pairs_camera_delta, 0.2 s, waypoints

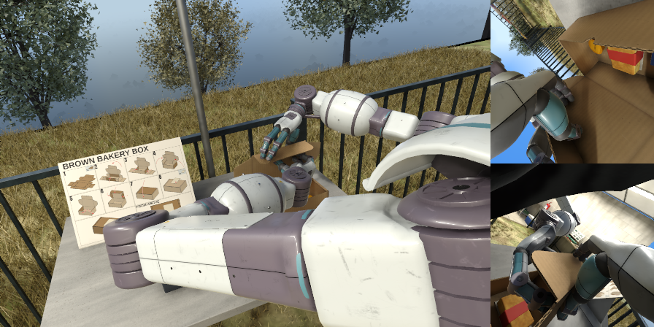R 109 -24 1065, -33 93 15, -50 -4 -87, 119, tips 19 -15 151, 29 131 153, 6 130 155. L 146 -17 1086, -40 -46 79, -89 1 -45, 61, tips 20 -18 153, 30 -100 155, 6 -100 154. Base. Camera 722, -10 -86 -49

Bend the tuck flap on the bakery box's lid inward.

R: position x=+2 y=-14 z=+10 rotation rx=-6.4 ry=-0.6 rz=+7.4 grip=-8 thumb thumb_x=+2 thumb_y=+12 thumb_z=+2 index index_x=+1 index_y=-1 index_z=+1 middle middle_x=+0 middle_y=-1 middle_z=+1 | L: position x=-3 y=+2 z=-2 rotation rx=+0.0 ry=-0.2 rz=+0.0 grip=-8 thumb thumb_x=+1 thumb_y=-5 thumb_z=+0 index index_x=+0 index_y=+3 index_z=+0 middle middle_x=+0 middle_y=+3 middle_z=+0 | base forward=+0 left=+0 turn_left=+0.0
